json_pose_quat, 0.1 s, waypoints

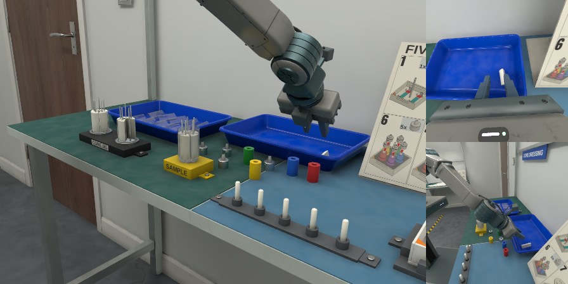R 827 -162 83, 64 28 -71, 35 -94 -5, 30. Base. Camera 210 -678 304, 53 79 -31, 83 -55 2
{"arm": {"position": [0.827, -0.162, 0.083], "rotation": [0.092, -0.913, -0.154, -0.366], "gripper": 0.030}, "base": [0.000, 0.000, 0.000]}

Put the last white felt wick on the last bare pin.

{"arm": {"position": [0.842, -0.175, 0.055], "rotation": [0.080, -0.910, -0.170, -0.370]}, "base": [-0.001, 0.000, 0.000]}
